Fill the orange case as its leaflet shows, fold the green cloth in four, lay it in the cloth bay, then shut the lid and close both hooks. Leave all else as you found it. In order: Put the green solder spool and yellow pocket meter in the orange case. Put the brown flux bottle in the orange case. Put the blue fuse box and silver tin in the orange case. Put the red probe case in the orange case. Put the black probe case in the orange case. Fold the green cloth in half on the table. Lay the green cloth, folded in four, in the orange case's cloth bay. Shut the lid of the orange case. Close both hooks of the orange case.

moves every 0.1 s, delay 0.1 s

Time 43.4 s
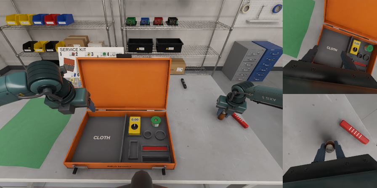C539 R608634367511597522590500457029e612548288 L442591334496592539600500509076e377550279 E500540

R491472498500497500500
R481473495500494500500
R466480491500488500500
R453488487500484500500e502489499
R445492485500481500500
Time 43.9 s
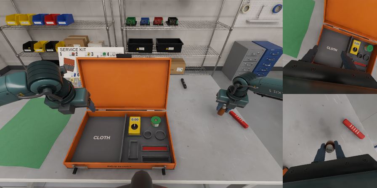C539 R600622364509597523594500466029e616542284 L442591334496592539600500509076e377550279 E500540

R443493484499481500500
R442494484499480500500
R442493485500480501500
R443493485500481501500
R442493484500481500500e484493516
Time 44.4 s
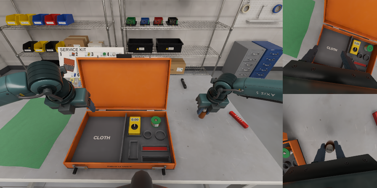C539 R570618356500597525600499501029e613539287 L442591334496592539600500509076e377550279 E500540

R442494483500480500500
R442494483499480500500
R442496484499480500500
R443499484500480500500
R443503483500480500500
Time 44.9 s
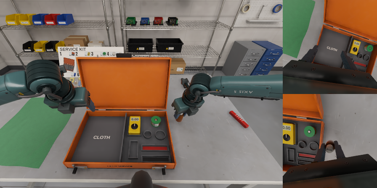C539 R539614348492597523593499537029e603537297 L442590334496592539600500509076e377550279 E500540

R444505484500481501500
R449507486500483501500e467502518
R458508488500486500500e470503515
R468506491500489500500
R478505493500492500500
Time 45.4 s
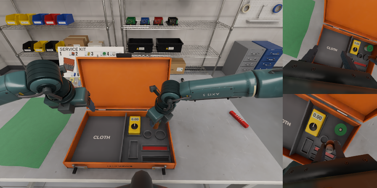C539 R511617340485597519576499565029e586539307 L442591334496592539600500509076e378550279 E500540

R489503496
R497500499500499501500
hold
hold
R500500500
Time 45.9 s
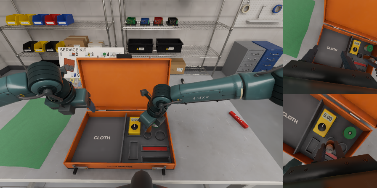C539 R505619338483597518571500570029e582541308 L442591334496592539600500509076e377550279 E500540

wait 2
R501509500
R501518501
R501521501
R500519501
R500517500
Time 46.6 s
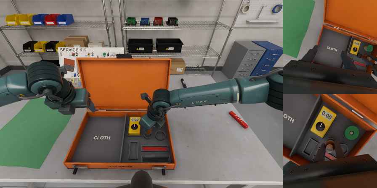C539 R506625339483597518571500570029e582544308 L442591334496592539600500509076e377550279 E500540

R500514500
R500512500
R500511499
hold
R501502500
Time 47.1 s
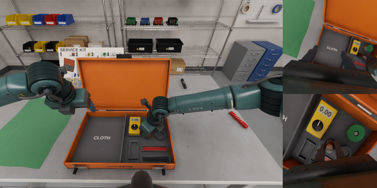C539 R506633339483597518571500570029e580549308 L442591334496592539600500509076e377550279 E500540

hold
hold
R501502500500500500511
hold
hold
hold
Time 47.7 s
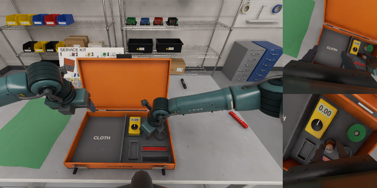C539 R506633339482597518571500570040e580549308 L442591334496592539600500509076e377550279 E500540

R499494500
R499484500
R500475500
R501470500
R509471496498505499507
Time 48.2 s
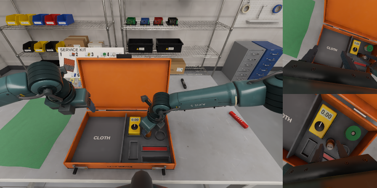C539 R506626338482597518571500570040e581546308 L442591334496592539600500509076e377550279 E500540

R520475490497513499500
R532477484495521498516
R541477478494526497500e529481485
R546477476493530497511e534480480
R548477475493532497500
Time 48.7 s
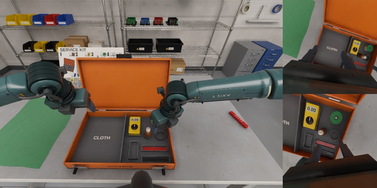C539 R521612331491598515590502543061e592536304 L442591334496592539600500509076e377550279 E500540

R549476474492532497510
R548475474492532497500
R544478476492530498500
R538481478493525499500
R530484483495518500500
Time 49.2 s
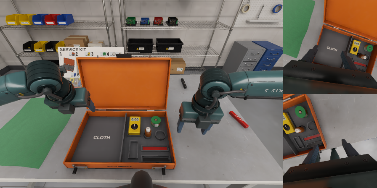C539 R547598317500600503599500484075e614529285 L442591334496592539600500509076e377550279 E500540

R522488488497513500500
R513493493498509500500
R506497497
R501500499 L500500500
hold
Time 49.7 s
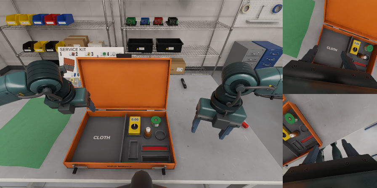C539 R553595313500600500596500471075e619529279 L442591334496592539600500509076e377550279 E500540

hold
B500501502
B501503506
B502507513
B503512520
B503516527
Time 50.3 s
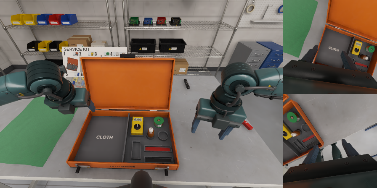C539 R553595313500600500596500471075e619529278 L442590334496592539600500509076e378550280 E500540

B504520533
B504523539
B505526545
B506529550
B506532554
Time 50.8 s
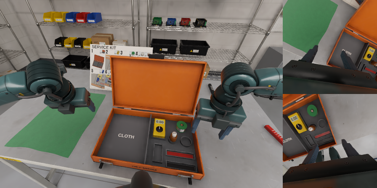C539 R553595313500600500596500471075e621529276 L442590334496592539600500509076e380550281 E500540

B506534557
B506536561
B507538564
B507539566
B507540567
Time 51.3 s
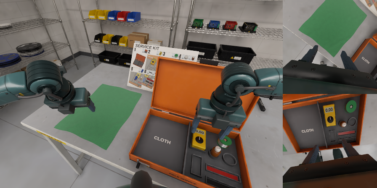C539 R553595313500600500596500471075e622529275 L442591334496592539600500509076e381550281 E500540

B507540567
B507539567
B506539566
B506538564
B506536561
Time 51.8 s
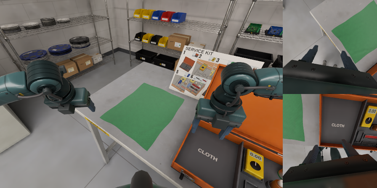C539 R553595313500600500596500471075e619529279 L442591334496592539600500509076e377550279 E500540

B506534558
R501500500500500500500 B506532555
B506529550
B505526545
B504523539
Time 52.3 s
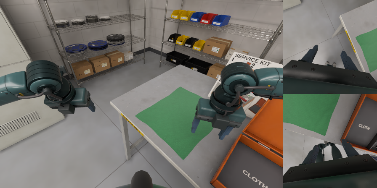C539 R553595313500600500596499471075e621529277 L442591334497592539600500509076e380550280 E500540

B504520533
B504516527
B503512520
B502508513
B501504507
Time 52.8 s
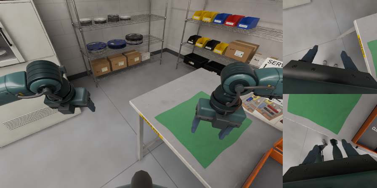C539 R553595313500600500596500471075e620529278 L442591334497592539600500509076e378550279 E500540

hold
hold
hold
hold
hold
hold
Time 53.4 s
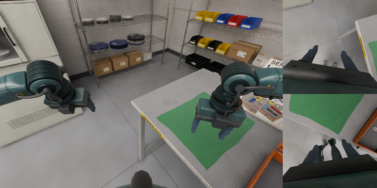C539 R553595313500600500596500471075e619529279 L442591334496592539600500509076e377550279 E500540

B505502504
B513505510
B522509516
B529512522
B536516528
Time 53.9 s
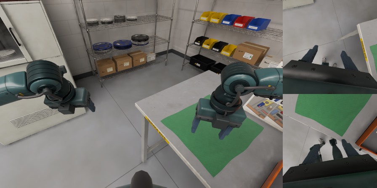C539 R553595313500600500596500471075e619529279 L442590334496592539600500509076e377550279 E500540

B542519533
B549522538
B554524542
B558526545
B561527548
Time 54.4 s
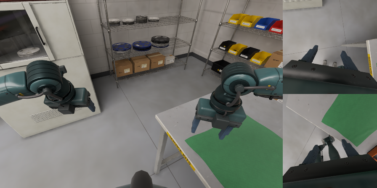C539 R553595313500600500596500471075e621529274 L442590334496592539600500509076e379550278 E500540

B563528550
B564529550
B565530551
B564530551
B563529550
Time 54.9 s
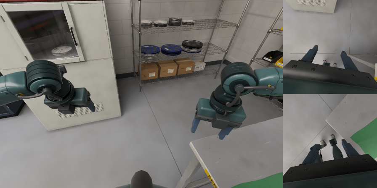C539 R553595313500600500596500471075e621529273 L442591334496592539600500509076e380550278 E500540

B560528547
B557526544
B553524541
B548521537
B542518533
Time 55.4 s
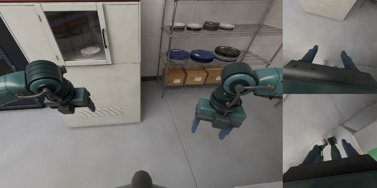C539 R553595313500600500596500471075e621529274 L442591334496592539600500509076e379550278 E500540

B535515528
B527512522
B520508515
B512505509
B506502503
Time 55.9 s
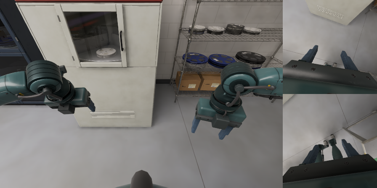C539 R553595313500600500596499471075e619529278 L442591334497592539600500509076e378550278 E500540

B504500497
B508500490
B515500483
B522501476
B528501469
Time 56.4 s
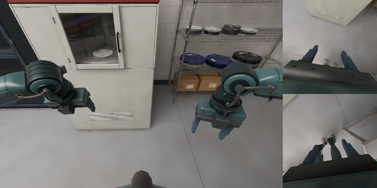C539 R553595313500600500596500471075e618529279 L442590334496592539600500509076e377550277 E500540

B533501462
B539500456
B544500450
B549500445
B553500439
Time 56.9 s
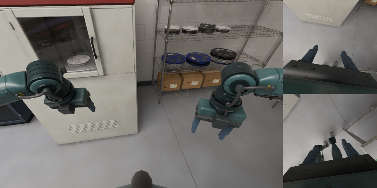C539 R553595313500600500596500471075e618529279 L442591334496592539600500509076e377550274 E500540

B557500435
B560499430
B564499426
B568499423
B570499420
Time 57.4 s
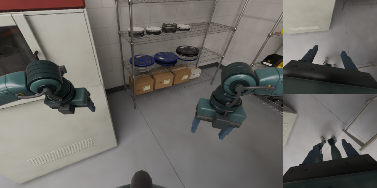C539 R553595313500600500596500471075e617529279 L442591334496592539600500509076e376550272 E500540

B572498418
B573498416
B575497415
B575497414
B575498414
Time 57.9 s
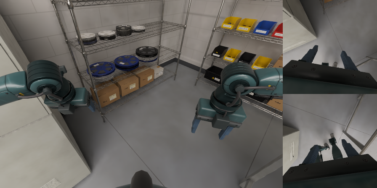C539 R553595313500600500596500471075e619529279 L442591334496592539600500509076e378550279 E500540

B574498414
B573498415
B572498417
B570499420
B569499422
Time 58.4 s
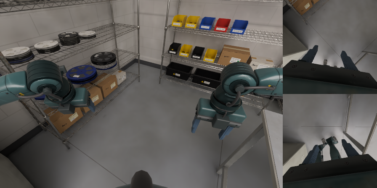C539 R553595313500600500596500471075e619529279 L442591334496592539600500509076e378550279 E500540

B566499425
B562499429
B558499433
B553499438
B549500444
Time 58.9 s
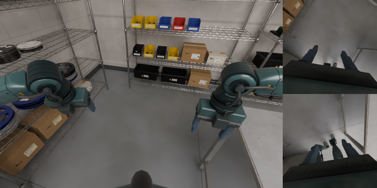C539 R553595313500600500596500471075e618529279 L442591334496592539600500509076e376550273 E500540

B545500449
B540501455
B534501461
B528501467
B522500474
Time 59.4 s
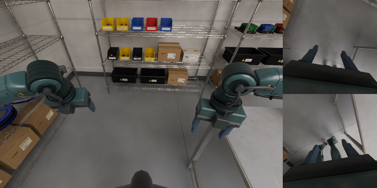C539 R553595313500600500596500471075e618529279 L442591334496592539600500509076e377550276 E500540

B516500481
B511500488
hold
B505502497
B511504493
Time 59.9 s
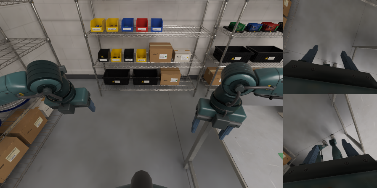C539 R553595313500600500596500471075e619529279 L442591334496592539600500509076e378550279 E500540

B521505486
B530507479
B538509474
B546511469
B553512465
